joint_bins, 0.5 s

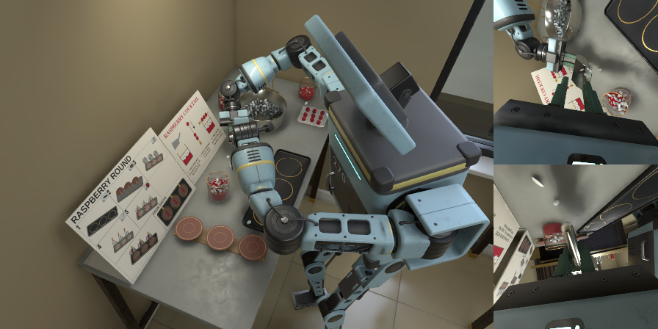R joints 87 89 -101 96 -30 66 74, 344 -404 979, 7 84 -54, -100 9 0, 15. L joints 98 -11 -83 81 89 -51 85, 352 -294 1112, -7 -72 -69, 6 69 -72, 28. Torso joints 499. Base. Camera 542 608 1970, -16 -66 -74, -98 22 1

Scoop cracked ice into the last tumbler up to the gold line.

128 128 128 128 128 128 128 0 117 130 115 128 121 142 125 70 128 128 128 128
